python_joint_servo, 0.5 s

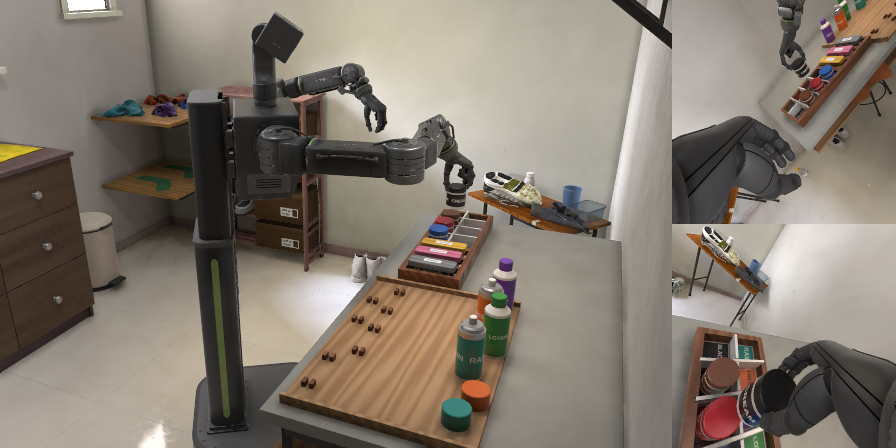R joints 91 31 -88 96 61 -69 55, 590 -57 187, 0 -1 -100, 97 26 0, 48, tips 13 9 105, 21 69 105, 5 70 105, -8 36 47, -18 35 42. L joints 142 88 -125 115 -70 69 163, 430 332 273, 0 0 -100, -71 70 0, 15, tips 13 -25 105, 20 -53 105, 5 -54 105, -9 -34 55, -18 -33 50. Torso joints 690. Base. Camera -16 -1639 734, 15 92 -37, 99 -16 0
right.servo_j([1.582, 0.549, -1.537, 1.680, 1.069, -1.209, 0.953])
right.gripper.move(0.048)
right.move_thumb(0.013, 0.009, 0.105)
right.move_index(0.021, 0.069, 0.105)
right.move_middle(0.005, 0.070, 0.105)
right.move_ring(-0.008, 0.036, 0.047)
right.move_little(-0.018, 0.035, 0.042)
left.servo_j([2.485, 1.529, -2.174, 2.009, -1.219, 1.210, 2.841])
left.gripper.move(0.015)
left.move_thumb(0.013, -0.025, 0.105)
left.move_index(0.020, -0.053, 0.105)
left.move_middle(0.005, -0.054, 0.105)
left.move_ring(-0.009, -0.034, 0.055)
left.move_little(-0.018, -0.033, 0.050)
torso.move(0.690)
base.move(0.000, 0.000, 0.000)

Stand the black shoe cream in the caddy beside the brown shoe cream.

right.servo_j([1.559, 0.125, -1.569, 1.203, 1.051, -1.140, 0.927])
right.gripper.move(0.033)
right.move_thumb(0.014, 0.029, 0.102)
right.move_index(0.019, 0.059, 0.104)
right.move_middle(0.005, 0.059, 0.103)
right.move_ring(-0.009, 0.035, 0.047)
right.move_little(-0.018, 0.034, 0.043)
left.servo_j([2.460, 1.523, -2.132, 2.005, -1.211, 1.223, 2.847])
left.move_thumb(0.012, -0.025, 0.104)
torso.move(0.685)
